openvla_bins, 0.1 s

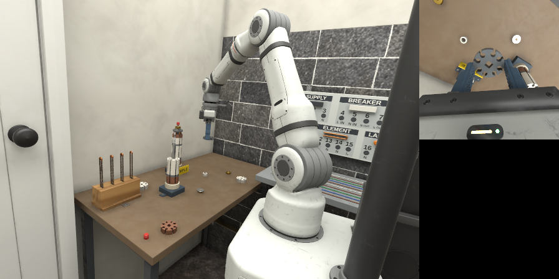R -9 -17 1020, -8 97 23, -1 23 -97, 50. Base. Camera 450, 9 -97 -23

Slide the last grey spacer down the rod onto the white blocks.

117 119 116 129 124 127 94 128 128 128
